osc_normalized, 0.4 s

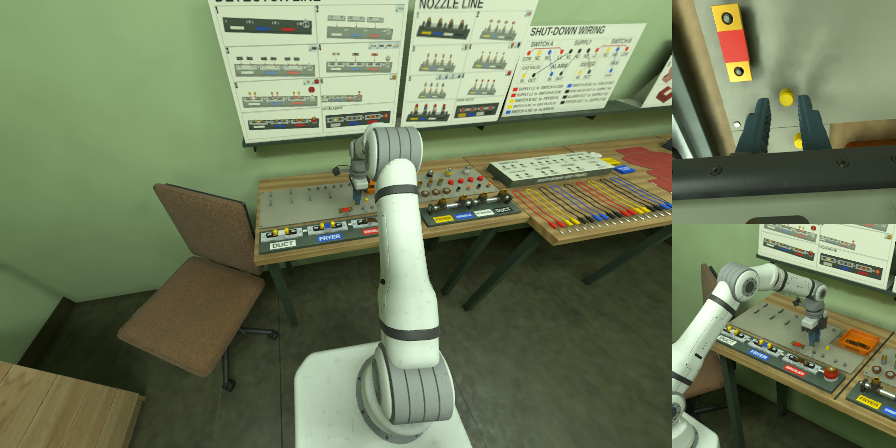R 711 -58 20, 1 0 -100, 100 5 1, 24. Camera 4 138 627, 69 -11 -72, -15 -99 0

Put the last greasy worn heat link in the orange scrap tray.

[-0.451, -0.112, 0.193, 0.000, 0.000, 0.000, 0.48]
